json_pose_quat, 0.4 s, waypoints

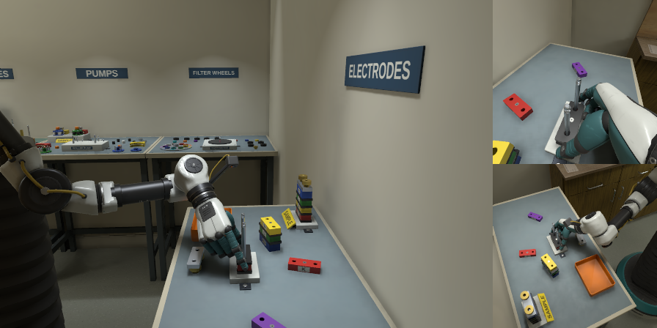R 489 -531 44, 46 -27 -85, -51 -86 0, 61, tips 15 -5 125, 15 99 126, 6 43 74, -10 40 66, -21 39 60. Base. Camera 110 -1108 432, 54 80 -26, 83 -56 0
{"arm": {"position": [0.489, -0.531, 0.044], "rotation": [0.074, 0.926, -0.256, 0.268], "gripper": 0.061, "thumb": [0.015, -0.005, 0.125], "index": [0.015, 0.099, 0.126], "middle": [0.006, 0.043, 0.074], "ring": [-0.010, 0.040, 0.066], "little": [-0.021, 0.039, 0.060]}, "base": [0.000, 0.000, 0.000]}

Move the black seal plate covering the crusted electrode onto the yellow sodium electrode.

{"arm": {"gripper": 0.037, "thumb": [0.015, 0.008, 0.126], "index": [0.015, 0.085, 0.127], "middle": [0.006, 0.043, 0.072], "ring": [-0.010, 0.041, 0.064], "little": [-0.021, 0.040, 0.058]}}
